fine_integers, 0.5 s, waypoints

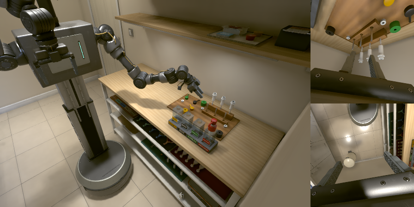R 373 -103 510, 0 0 -100, 0 100 0, 110. L 618 617 198, 53 41 -74, -54 84 7, 36. Base. Camera 1085 -205 819, -60 52 -61, 67 74 -2
37301,-10305,51022,10,31414,13,11000,61756,61736,19841,-6600,23443,3447,3580,0,0,0

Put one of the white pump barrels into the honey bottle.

37298,-10306,51023,11,31421,4,11000,64632,75305,20701,-10622,19679,5526,3580,4,0,3
